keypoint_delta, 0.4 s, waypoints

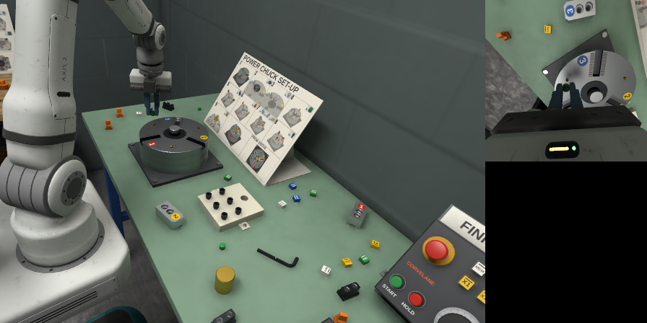R -219 473 890, 0 100 0, 99 0 11, 13. Base. Camera 1474, 7 58 81, 99 -12 0

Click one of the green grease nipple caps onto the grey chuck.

R501512501514501501488501499
